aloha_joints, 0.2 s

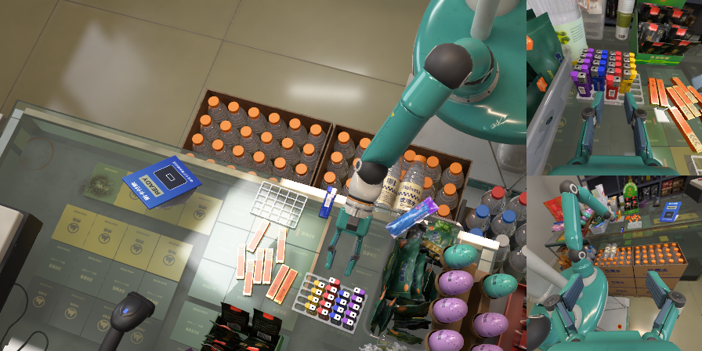R joints 0 13 88 47 97 89, 401 -92 305, -24 90 -36, 96 17 -21, 96. L joints 66 9 115 -140 33 -30, 209 766 70, 5 88 -46, 100 -2 6, 33. Torso joints 507. Camera 42 1155 1681, 23 -31 -92, -93 -34 -12
[1.160, 0.165, 2.007, -2.438, 0.576, -0.523, 0.35, 0.006, 0.226, 1.529, 0.819, 1.692, 1.559, 1.00, 0.507]

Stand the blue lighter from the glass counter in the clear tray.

[1.085, 0.086, 2.094, -2.281, 0.597, -0.330, 0.35, 0.006, 0.226, 1.529, 0.819, 1.691, 1.559, 1.00, 0.507]
